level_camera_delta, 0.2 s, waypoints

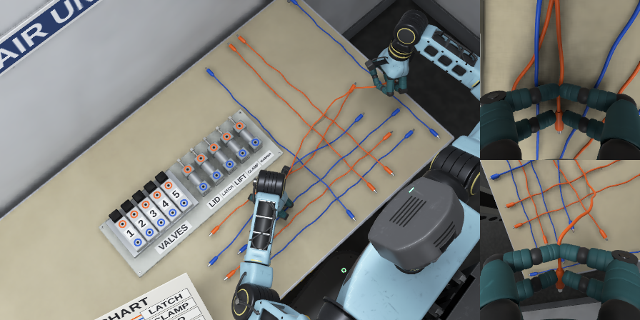R 319 1514 726, -17 95 -26, -40 17 90, 0, tips 19 -5 107, 19 5 107, -19 10 107, -19 -10 108. L 16 1702 450, 2 100 1, 86 -1 -51, 0, tips 19 6 108, 19 -7 108, -19 -12 107, -19 10 108. Base. Camera 1703, -4 94 33, 100 4 0

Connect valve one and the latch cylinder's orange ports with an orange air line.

R500500500t500511491i500484484m500484485r500518483 L500494500500500500500t500498499i500503498m500502499r500498499 B500500500
